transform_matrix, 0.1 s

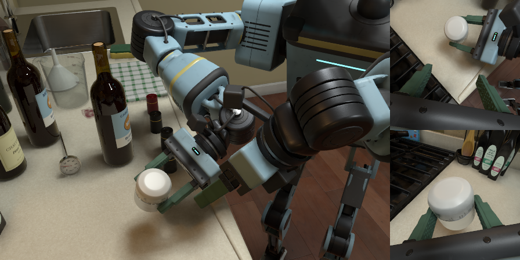R 627 -245 105, 83 -41 -38, -30 -90 32, 61. L 627 -109 194, 6 -57 -82, -97 15 -17, 78. Camera 957 38 574, -69 -40 -61, -50 87 0
right matrix: 0.470 -0.295 0.832 0.627 0.157 -0.899 -0.408 -0.245 0.869 0.323 -0.376 0.105; gripper: 0.061
left matrix: -0.224 -0.973 0.056 0.627 -0.807 0.153 -0.571 -0.109 0.547 -0.173 -0.819 0.194; gripper: 0.078

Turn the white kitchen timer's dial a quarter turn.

right matrix: 0.440 -0.477 0.761 0.625 -0.026 -0.854 -0.520 -0.280 0.898 0.209 -0.388 0.102; gripper: 0.059
left matrix: -0.224 -0.973 0.057 0.626 -0.806 0.152 -0.572 -0.109 0.548 -0.174 -0.818 0.194
